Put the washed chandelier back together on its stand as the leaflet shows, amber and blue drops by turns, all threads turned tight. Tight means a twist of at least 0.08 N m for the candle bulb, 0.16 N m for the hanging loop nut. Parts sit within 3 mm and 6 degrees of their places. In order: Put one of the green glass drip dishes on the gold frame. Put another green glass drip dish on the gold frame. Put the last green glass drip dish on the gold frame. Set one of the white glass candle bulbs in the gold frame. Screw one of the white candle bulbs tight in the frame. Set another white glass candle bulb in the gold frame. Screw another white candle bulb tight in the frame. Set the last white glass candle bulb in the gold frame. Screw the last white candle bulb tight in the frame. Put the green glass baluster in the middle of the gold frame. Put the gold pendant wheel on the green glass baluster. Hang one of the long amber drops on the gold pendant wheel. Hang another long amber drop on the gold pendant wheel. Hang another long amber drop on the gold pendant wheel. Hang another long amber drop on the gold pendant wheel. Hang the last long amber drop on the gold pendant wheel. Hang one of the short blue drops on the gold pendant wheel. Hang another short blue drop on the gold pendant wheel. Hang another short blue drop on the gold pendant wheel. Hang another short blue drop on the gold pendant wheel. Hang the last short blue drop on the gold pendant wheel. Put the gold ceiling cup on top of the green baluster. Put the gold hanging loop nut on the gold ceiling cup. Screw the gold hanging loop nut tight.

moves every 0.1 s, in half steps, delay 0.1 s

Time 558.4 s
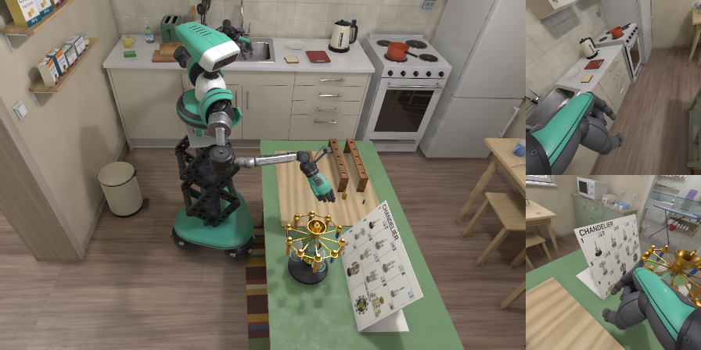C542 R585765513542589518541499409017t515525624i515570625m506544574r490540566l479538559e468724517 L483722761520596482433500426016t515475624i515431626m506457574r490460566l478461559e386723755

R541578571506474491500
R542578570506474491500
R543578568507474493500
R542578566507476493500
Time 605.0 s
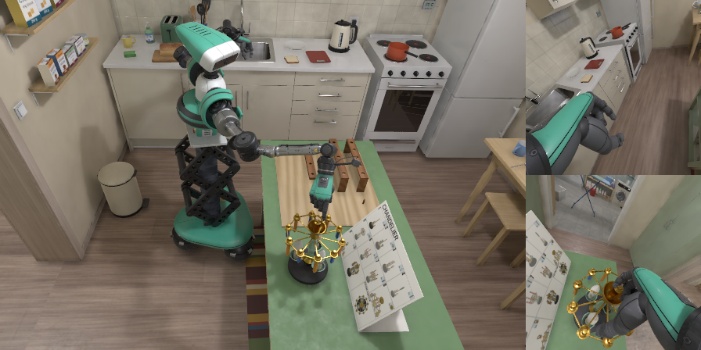C542 R570735467518598495465502407055t516497624i517590626m506543574r490540566l478539560e493710524 L483722761520596482433500426016t515475624i515431626m506457574r490460566l478461559e386723755

Ri499510498
Ri498509498
hold
hold
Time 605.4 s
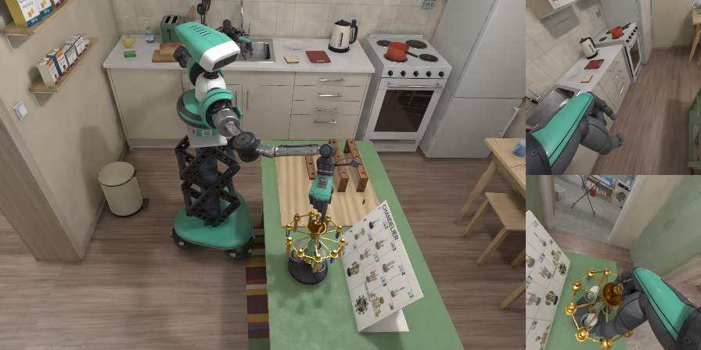C542 R570735467518598495465502407058t516497624i517597625m506543574r490540566l478539560e493710524 L483722761520596482433500426016t515475624i515431626m506457574r490460566l478461559e386723755

hold
Ri498503499
Ri498502499
R499500498t500503500i499496500
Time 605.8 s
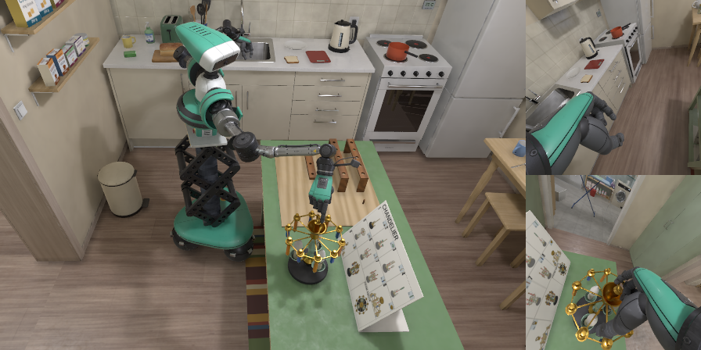C542 R570735466518598495465502406059t515497624i516599625m506543574r490540566l478539560e493710524 L483722761520596482433500426016t515475624i515431626m506457574r490460566l478461559e386723755

R507500488t499509500i499489501
R515500480500498500500t500512500i500485501
R513498484499490498500t500511500i500486500
R502500492498482497500t500511500i500489500
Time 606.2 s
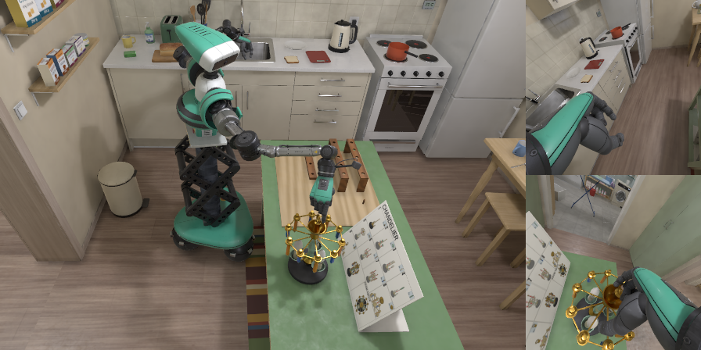C542 R571735464518598496466502406043t515507625i515586626m506543574r490540566l478539560e496709526 L483722761520596482433500426016t515475624i515431626m506457574r490460566l478461559e386723755

R490500492498474497500t500503500i500498500
R484498491498466494500t500509500i501493500m500500498r500501498l501501498
R484498494498462494500t500502500i500498500m501500500r500501500l501500500
R484500494498462494500t500503500m500500501r500500501e449532481 Le502500499
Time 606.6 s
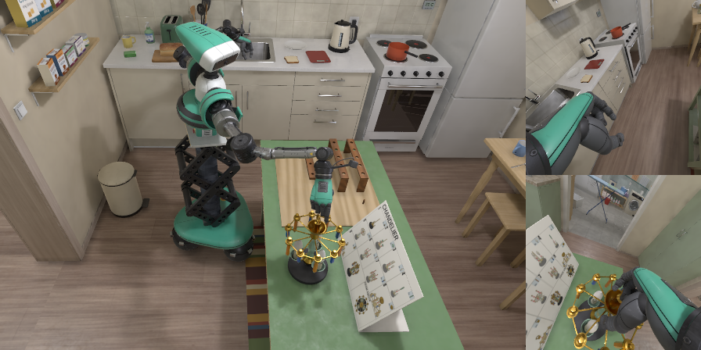C542 R570735462521598498485501401030t515515625i515578626m506544573r490540565l479539559e486713521 L483722761520596482433500426016t515475624i515431626m506457574r490460566l478461559e386723755

R487500494501462494500t500503499i500496499m500500501r500500501e459528489
R488500493503462493500t500500499i500501500e463528491
R490498492500462493500t500499500i500501500
R487502492500462493500
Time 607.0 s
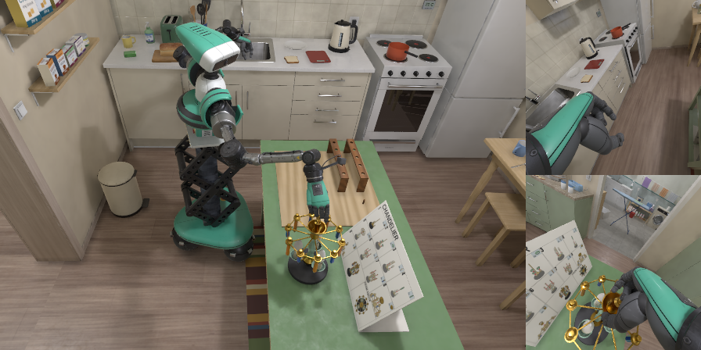C542 R568735461525597504512501401027t515518624i515576625m506543574r490540566l479539560e478719519 L483722761520596482433500426016t515475624i515431626m506457574r490460566l478461559e385723755

R488500493501462494500
R490500492503462493500
R492500491503462493500
R493500493503462493500
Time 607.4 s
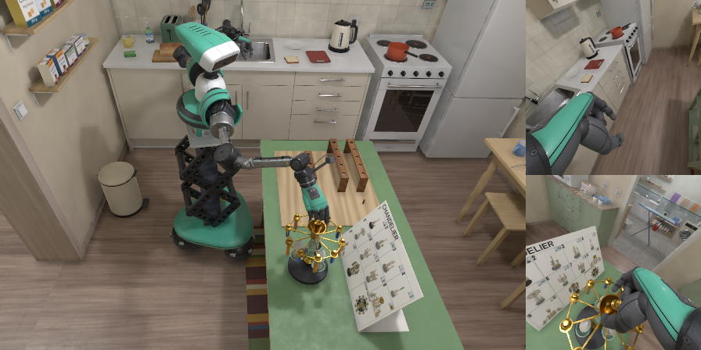C542 R565735460527596512538501407029t515516624i515577625m506543574r490540566l479539560e474721518 L483722761520596482433500426016t515475624i515431626m506457574r490460566l478461559e385723755

R490498492503462493500
R490500492504462495500
R492500491504462495500
R494500492504462495500
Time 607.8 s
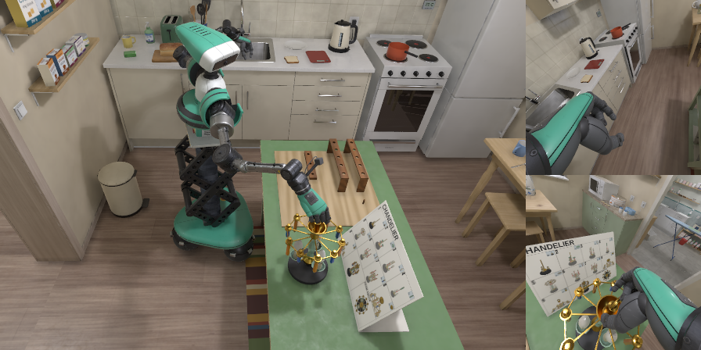C542 R563735459526594521561500421029t515516624i515577625m506543574r490540566l479539560e475721518 L483722761520596482433500426016t515475624i515431626m506457574r490460566l478461559e385723755

R494500492504466495500
R494500492503470498500
R497500495503476498500
R498498497501484497500
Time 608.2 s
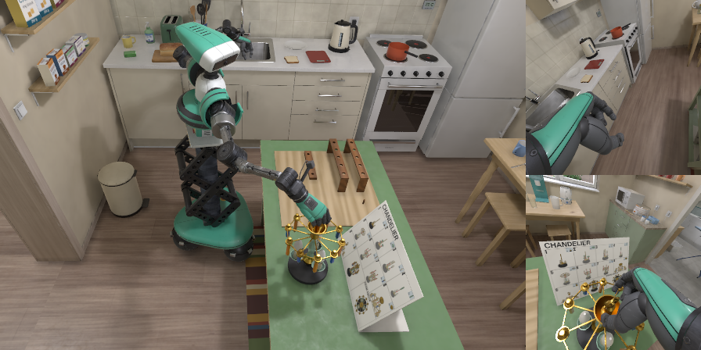C542 R562735457523593529578500437029t515516624i515577625m506543574r490540566l479539560e481716519 L483722761520596482433500426016t515475624i515431626m506457574r490460566l478461559e385723755

hold
R499500498500498500500
R500500500
hold
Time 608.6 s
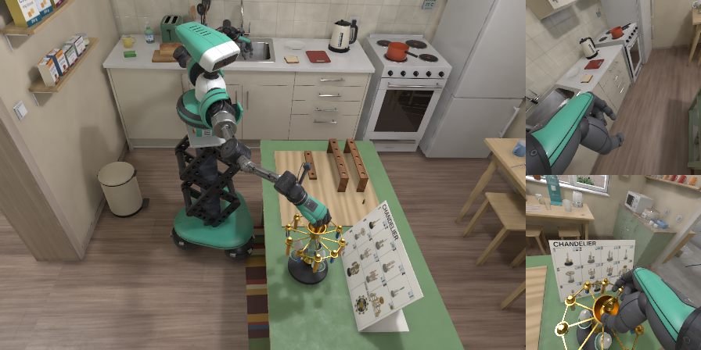C542 R562735457523592531581500441029t515516624i515577625m506543574r490540566l479539560e483715520 L483722761520596482433500426016t515475624i515431626m506457574r490460566l478461559e385723755

hold
Rt500501500
Rt500506500i500494500
R497502499500498500500t500512500i500488500
Rt500512500i500488500
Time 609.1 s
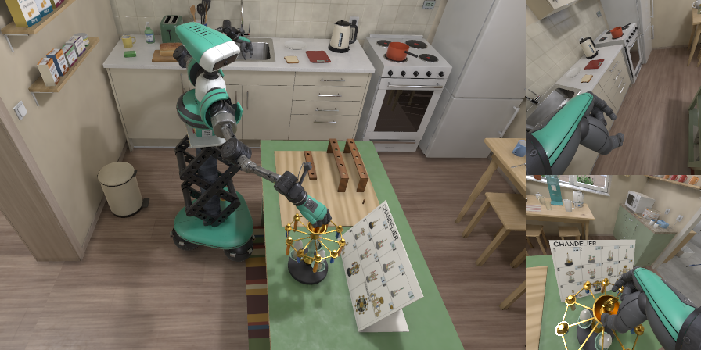C542 R562735457523592531581500441025t515519624i515574625m506543574r490540566l479539560e483715520 L483722761520596482433500426016t515475624i515431626m506457574r490460566l478461559e385723755

R500500500t500503499i500497499
Rt501512497i502489497m500500498r500500498l500501498
Rt500502500i500498500m500501500r500499500l500501500
Rt500506499i500493499m500500499r500500499l500500499
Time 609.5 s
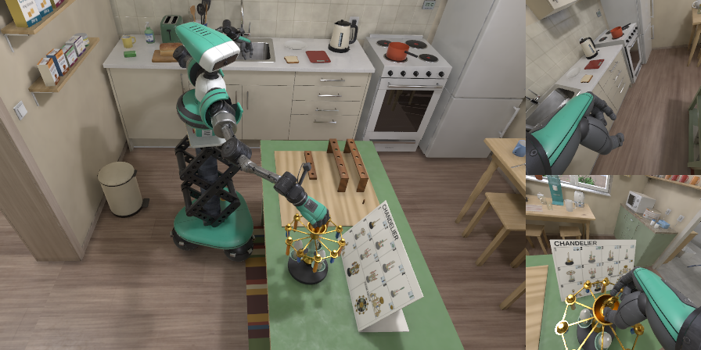C542 R562735457522592531581500442007t516531623i516562624m506543573r490540565l479539559e483714520 L483722761520596482433500426016t515475624i515431626m506457574r490460566l478461559e385723755

Rt501512496i501488496m500500497r500500498l500500498
Rt502520493i503479492r500500497
Rt502514496i502487496m500500497r500500497l501500497
Rt501501500i500498500m500500497r500500497l501501498
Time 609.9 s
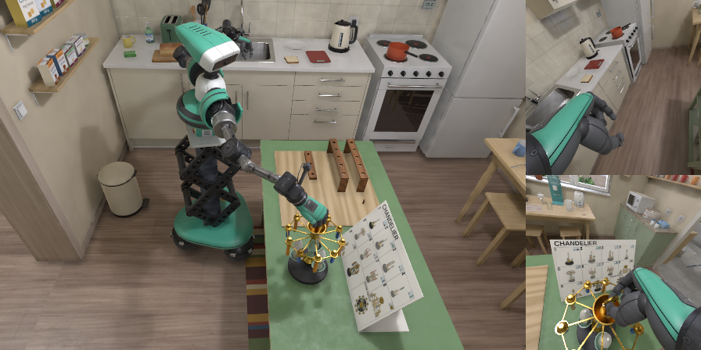C542 R562735457522592531581500442000t515540621i517553622m506544571r490540563l479539557e483715520 L483722761520596482433500426016t515475624i515431626m506457574r490460566l478461559e385723755

Rt501492503i499507503m500500497r500500497l501501498
Rm500500497r500500497l500500498
Rt501495502i499504502r500501498l500501498
Rt501497501i499505501m500501500r500501500l499500500
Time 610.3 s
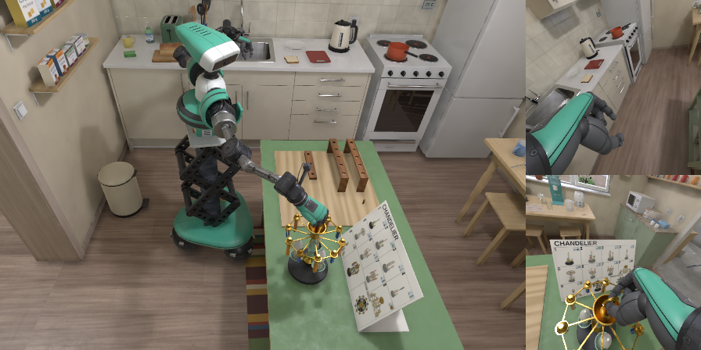C542 R562735457522592531581500442001t515535623i516558624m506544567r490540560l479540554e483714520 L483722761520596482433500426016t515475624i515431626m506457574r490460566l478461559e385723755

R500500500500504500500t500495501i499506501m500500504r500500504l500499503
R500500500500508500500t500496501l500499503
R498500501501514502500
R498498501501518502500m500500502r500500502l500500502
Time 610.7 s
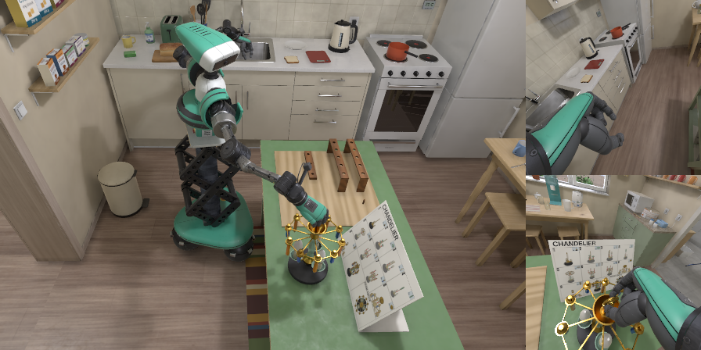C542 R562735457524592530579500439008t515530624i515563625m506544570r490540563l478539556e481716519 L483722761520596482433500426016t515475624i515431626m506457574r490460566l478461559e385723755

R498498501500522500500m500500502r500500502
R498498501499526498500m500500502r500500502l500500502e475530495
R498500501500526500500m500500502r500500502
R499500503500526500500l501500501
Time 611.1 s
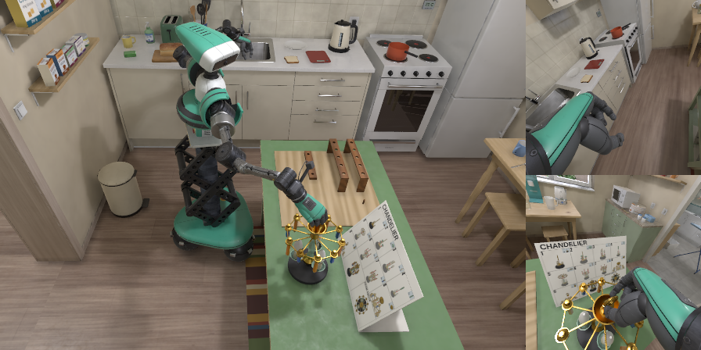C542 R562735457528592526568500427009t515530624i515564625m507544573r490540565l478539558e476721518 L483722761520596482433500426016t515475624i515431626m506457574r490460566l478461559e385723755

R499500503500526500500
R498500501500526500500
R500500500500526500500l500500501
R500500500500526500500
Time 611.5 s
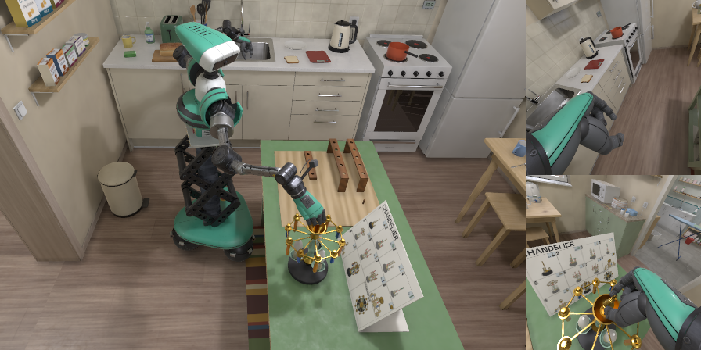C542 R562735457532592521556500417010t514529624i515565626m507544574r490540566l479539559e473723518 L483722761520596482433500426016t515475624i515431626m506457574r490460566l478461559e385723755

R498500501500526500500t502501500
R498500501500526500500i499499500
R498500501500526500500t503502500
R498500501501526502500
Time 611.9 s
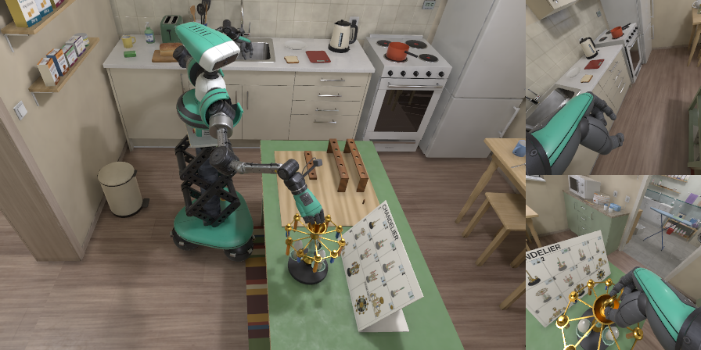C542 R562735457536592515538500407011t513528625i515565626m507544574r490540566l479539560e470725518 L483722761520596482433500426016t515475624i515431626m506457574r490460566l478461559e385723755

R498500501501524502500t504503500i499498499
R497500499500520500500i499497499
R497502499500516500500t505504499
R496502498500512500500t505505499
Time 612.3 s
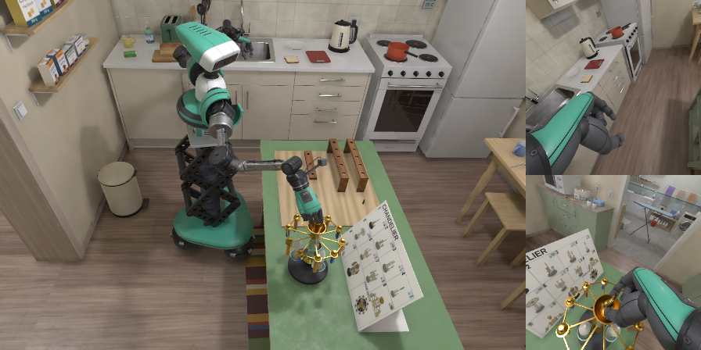C542 R562735458537592510524501403013t513527625i515565626m507544574r490540566l479539560e470724518 L483722761520596482433500426016t515475624i515431626m506457574r490460566l478461559e385723755

Rt505506499i500496499
hold
Rt504508499
Rt504508498i500495498
Rt503509498
Ri499495499
Rt503510498
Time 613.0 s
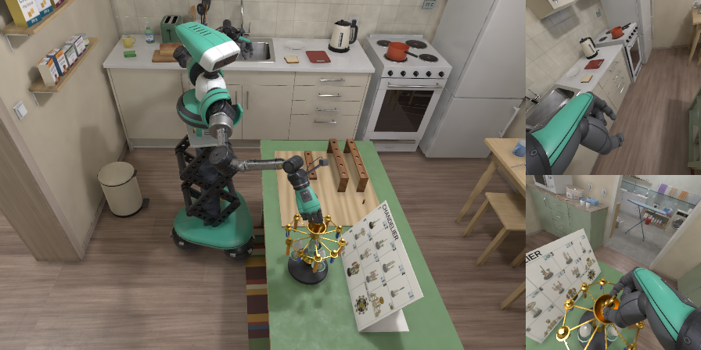C542 R562735458538592509520501402013t515527625i515565626m507544574r490540566l479539560e470724518 L483722761520596482433500426016t515475624i515431626m506457574r490460566l478461559e385723755

Ri499494499
Rt503511498
R495500496501498502500t503504498i499500499
R495500496501494502500t503498499i499508499
R495500496500488500500t503494499i499511499
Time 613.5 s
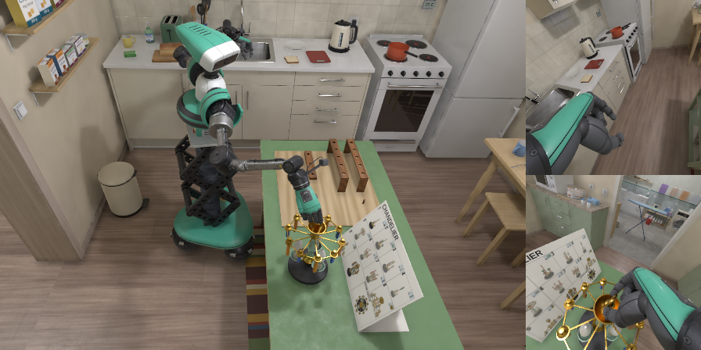C542 R562735458537592509521501402013t516527624i515566625m507544574r490540566l479539560e470724518 L483722761520596482433500426016t515475624i515431626m506457574r490460566l478461559e385723755

R497500495500480500500t502493499i499512499
R498498497500474500500t500493500
R502498499500472500500t498494500i501502500
R503500501499476498500t497496501i501500501
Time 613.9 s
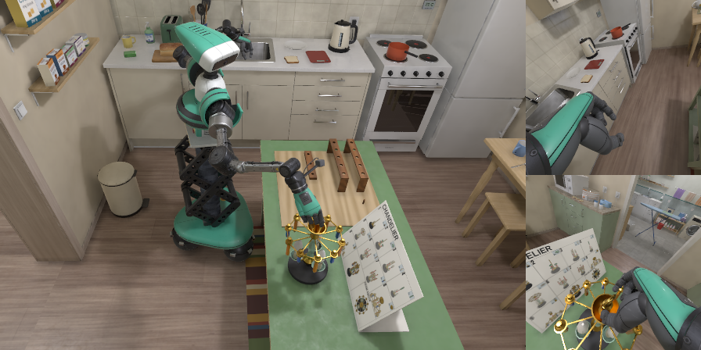C542 R561735457535593515537501407028t518518624i514578624m507544574r490540566l479539560e470724518 L483722761520596482433500426016t515475624i515431626m506457574r490460566l478461559e385723755

R503500501499482498500i501499501
R500498500500488500500
hold
hold
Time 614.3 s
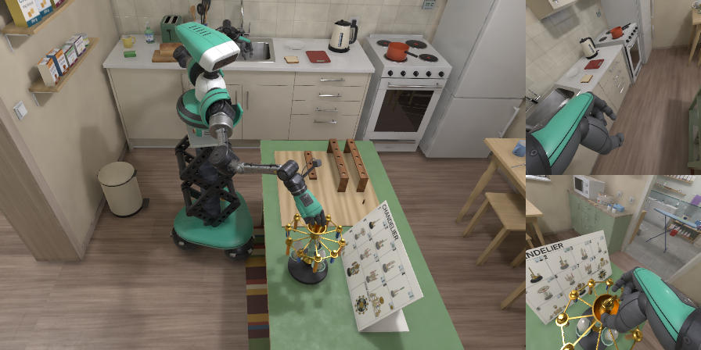C542 R562735457533593518546501411030t515516625i515577625m507544574r490540566l479539560e471723518 L483722761520596482433500426016t515475624i515431626m506457574r490460566l478461559e385723755

hold
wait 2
R500486500
R500470500
R501454502
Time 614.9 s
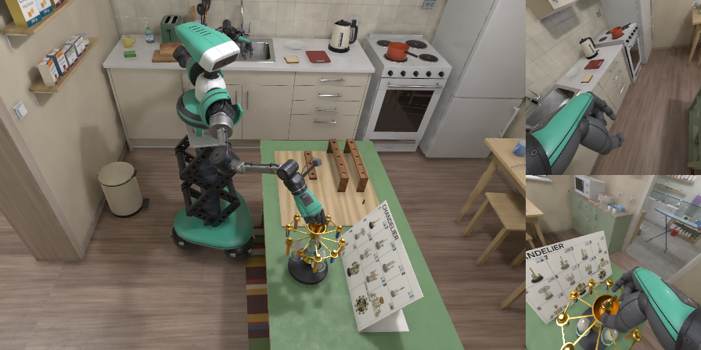C542 R562732457533593518546501411030t515516625i515577625m507544574r490540566l479539560e472722518 L483722761520596482433500426016t515475624i515431626m506457574r490460566l478461559e385723755

R501450504
R509458521501504497500
R518476538503510493500e498510501
R528494556505518489500
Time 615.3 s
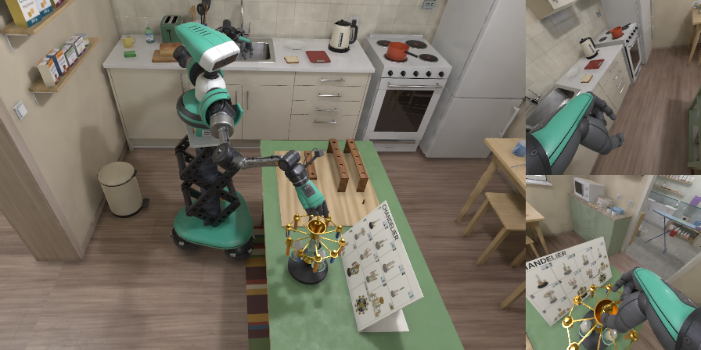C542 R563724461536592518543500410029t515516625i515577625m507544574r490540566l479539560e474721518 L483722761520596482433500426016t515475624i515431626m506457574r490460566l478461559e385723755

R531506568507526486500
R535518578506530484500
R532530577505530482500
R526540564504528485500
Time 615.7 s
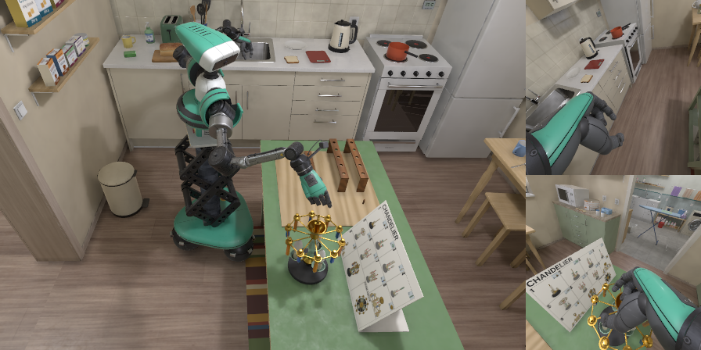C542 R571727476549587512525500403029t515516625i515577625m507544574r490540566l479539560e468726518 L483722761520596482433500426016t515475624i515431626m506457574r490460566l478461559e385723755

R518548545504524488500
R507554517503522491500e482518502
R497556495503520491500e481522503
R496548486503514493500e485516503
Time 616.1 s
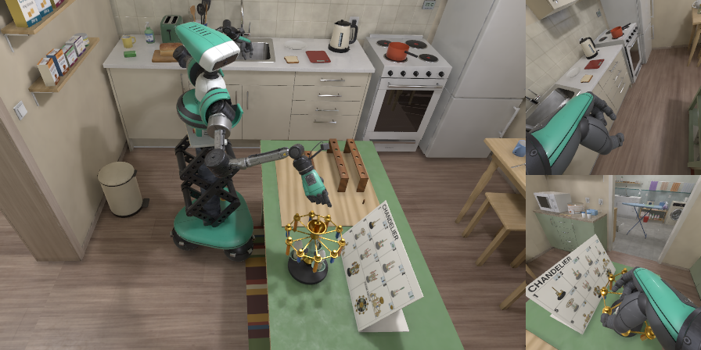C542 R573736481556583506510501401029t515516625i515577625m507544574r490540566l479539560e465728518 L483722761520596482433500426016t515475624i515431626m506457574r490460566l478461559e385723755

R497534488501506497500e489510502
R498518494
hold
hold
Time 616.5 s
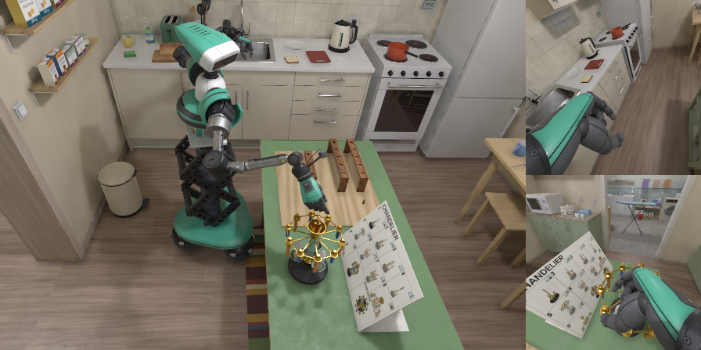C542 R572742479558581504506501400029t515516625i515577625m507544574r490540566l479539560e463731518 L483722761520596482433500426016t515475624i515431626m506457574r490460566l478461559e385722755

R500500500
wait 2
R504510499t500505500i500495500
R510520501
R513534501t500505500i500495500
R514542500t500501500i500499500
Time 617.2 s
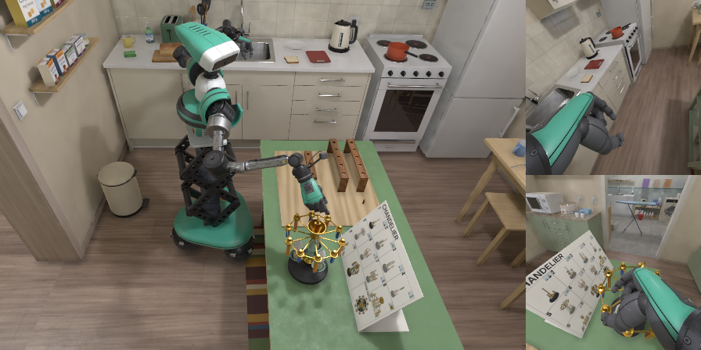C542 R574745479558582504506501400024t515520625i515573625m507544574r490540566l479539560e463731518 L483722761520596482433500426016t515475624i515431626m506457574r490460566l478461559e385723755

R514542500t500507499i501493499m500500499r500500499l500500499
R513536501t500502500i500498500m500500501r499500500l500499500
R508528502t500504499i500496499m499500500
R506520501t500509498i500492498m500500498r500501498l500500498
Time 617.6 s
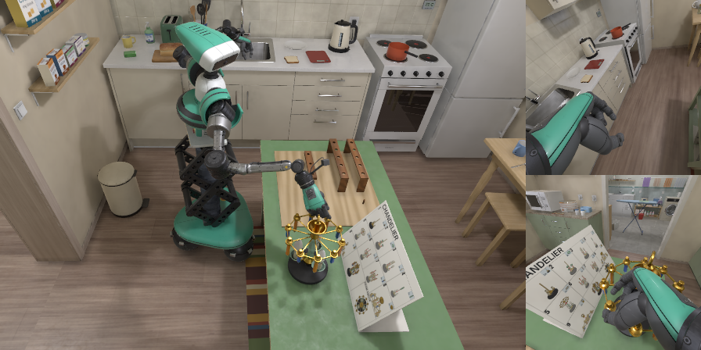C542 R576753479558582504506501400017t515524624i516569625m507544574r490540566l479539560e464730518 L483722761520596482433500426016t515475624i515431626m506457574r490460566l478461559e385723755

R503510501t500499500i500501500m500500501r501500500l501500500
Rm500500501
R500500500r500500501l500500501
hold
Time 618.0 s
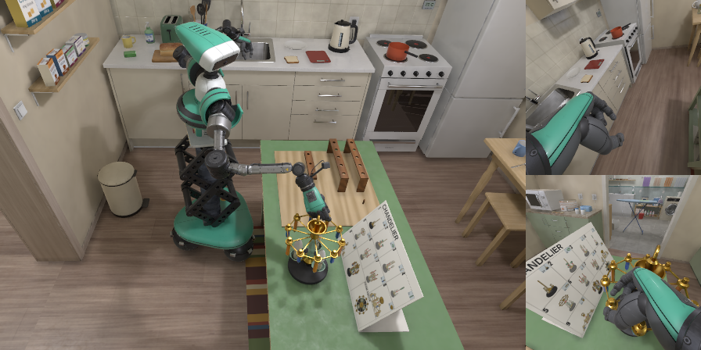C542 R577755479558582504506501400017t515525624i516569625m506544574r491540566l479539559e464730518 L483722761520596482433500426016t515475624i515431626m506457574r490460566l478461559e385723755

hold
Rt500505500i500497500
hold
hold
Rt499504500i499497500
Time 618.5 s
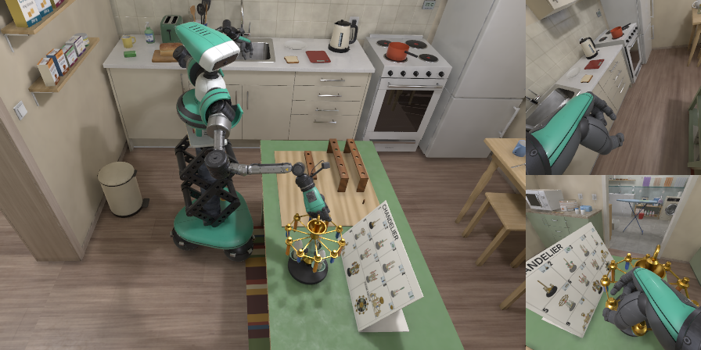C542 R577755479558582504506501400013t515527624i516568625m506544574r490540566l478539559e464730518 L483722761520596482433500426016t515475624i515431626m506457574r490460566l478461559e385723755

hold
Rt500503500i500497500
Rt500504500i500496500
hold
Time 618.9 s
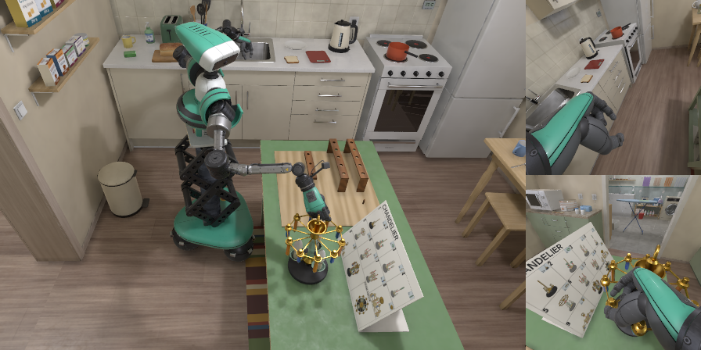C542 R577755479558582504506501400008t515531624i515565625m506544574r490540566l478539559e464730518 L483722761520596482433500426016t515475624i515431626m506457574r490460566l478461559e385723755

Rt500504500i500496500
Rt500504500i500496500
Rt500504500i500496500
Rt500501500i500499500
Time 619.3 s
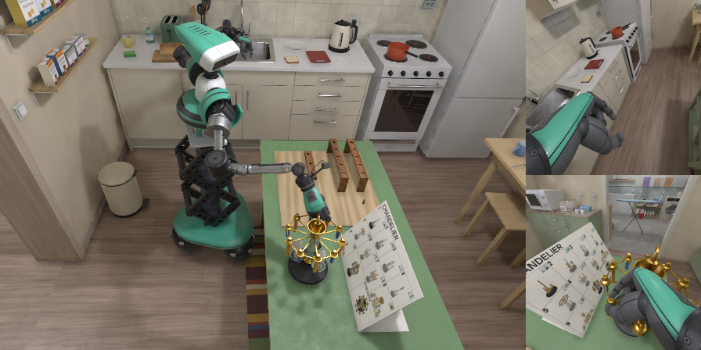C542 R577755479558582504506501400003t515535624i515561625m506544574r490540566l478539559e464730518 L483722761520596482433500426016t515475624i515431626m506457574r490460566l478461559e385723755

Rt501505498i501494498m500500499
Rt501512496i502488496m500500497r500500497l501500497
Rt502516494i503484494
Rm500500497r500500497
Rt502516494m500500497r500500497l501501497
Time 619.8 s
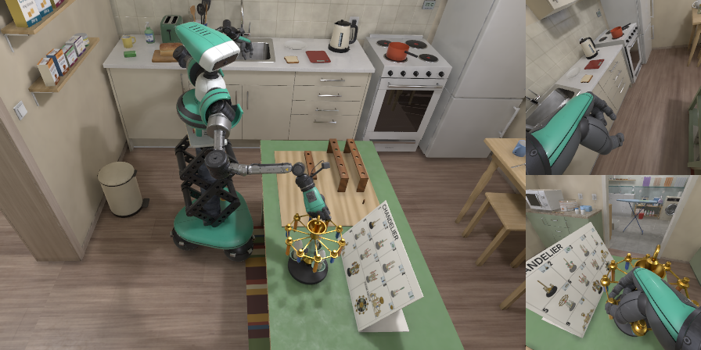C542 R577755479558582504506501400000t515537624i516559625m506544571r490540563l479539557e464730518 L483722761520596482433500426016t515475624i515431626m506457574r490460566l478461559e385723755

Ri502485494m500500497r500500497
Rm500500497
Rm500500497r500500497l500500498
R500498500
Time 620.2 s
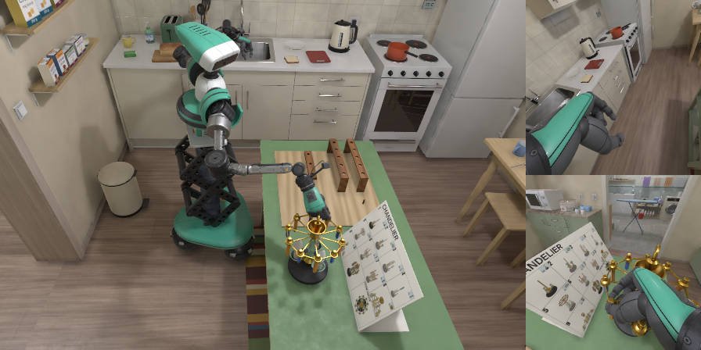C542 R577755479558582504506501400000t515537624i516559625m506544568r490540560l479540554e464730518 L483722761520596482433500426016t515475624i515431626m506457574r490460566l478461559e385723755

R500494500m500500497r500501497l500500498
hold
Rm500500497l500501499
R500498500m500501498r499501499l500501499
